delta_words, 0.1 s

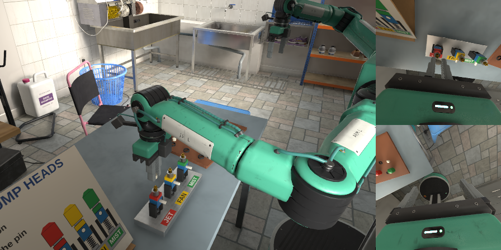R 419 324 1253, 0 100 0, 66 0 75, 110. L -75 474 555, 0 100 1, 43 -1 90, 15. Camera 642, 2 50 86, 100 -3 0

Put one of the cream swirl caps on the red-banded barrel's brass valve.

R right 0 L left 1 down 14 near 3 tipaway 0 close 3
